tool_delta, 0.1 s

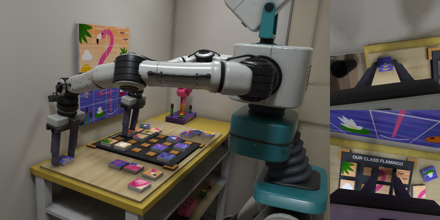R -140 412 1250, -14 99 6, 47 1 88, 48. L -334 428 962, -12 99 7, 45 0 89, 64. Base. Camera 455, 1 24 97, 100 -6 0

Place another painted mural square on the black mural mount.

R498500508499499500515 L500500501500500501482
